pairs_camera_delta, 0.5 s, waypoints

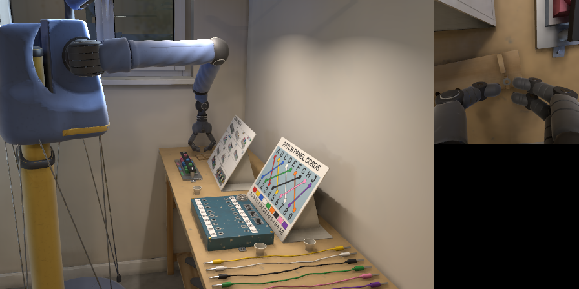R -87 36 2348, -2 96 26, -100 0 -5, 19, tips 0 -22 159, 15 20 160, -15 20 160. Base. Camera 1566, 2 -96 -27

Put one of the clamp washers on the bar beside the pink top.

position x=+0 y=+14 z=+5 rotation rx=+0.0 ry=+0.0 rz=-0.1 grip=+1 thumb thumb_x=+0 thumb_y=+0 thumb_z=+0 index index_x=+0 index_y=+1 index_z=+0 middle middle_x=+0 middle_y=+0 middle_z=+0 | base forward=+0 left=+0 turn_left=+0.0
